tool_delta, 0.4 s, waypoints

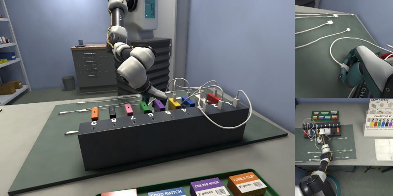R 17 330 620, 0 100 0, 79 0 61, 5, tips 18 33 106, 18 59 108, 7 45 63, -10 43 56, -22 42 51. Base. Camera 347, -1 39 92, 100 2 0

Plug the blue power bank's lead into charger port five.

R496507507500501476495t500506497i502491495m500500500r500500500l500500500 B500500500
